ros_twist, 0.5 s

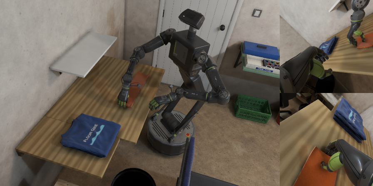R 589 6 17, -11 -10 -99, 75 64 -15, 34, tips 15 22 124, 21 71 125, 4 71 125, -12 72 121, -27 74 109. L 479 241 138, 42 -11 -90, -87 23 -44, 36, tips 15 -21 124, 21 -72 125, 4 -72 125, -12 -73 122, -28 -75 109. Base. Camera 1257 1215 1327, -42 -63 -65, -86 50 7

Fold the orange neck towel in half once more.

right_twist: {linear: {x: -0.005, y: -0.004, z: 0.000}, angular: {x: 0.01, y: -0.01, z: 0.00}}
right_gripper: {position: 0.024}
right_thumb: {thumb_x: 0.000, thumb_y: 0.007, thumb_z: 0.000}
right_index: {index_x: -0.001, index_y: -0.016, index_z: -0.001}
right_middle: {middle_x: 0.000, middle_y: -0.014, middle_z: 0.000}
right_ring: {ring_x: 0.000, ring_y: -0.012, ring_z: 0.000}
right_little: {little_x: 0.000, little_y: -0.014, little_z: 0.000}
left_twist: {linear: {x: 0.000, y: 0.000, z: 0.000}, angular: {x: 0.00, y: 0.00, z: 0.00}}
left_gripper: {position: 0.036}
left_thumb: {thumb_x: 0.000, thumb_y: 0.000, thumb_z: 0.000}
left_index: {index_x: 0.000, index_y: 0.000, index_z: 0.000}
left_middle: {middle_x: 0.000, middle_y: 0.000, middle_z: 0.000}
left_ring: {ring_x: 0.000, ring_y: 0.000, ring_z: 0.000}
left_little: {little_x: 0.000, little_y: 0.000, little_z: 0.000}
cmd_vel: {linear: {x: 0.000, y: 0.000}, angular: {z: 0.000}}
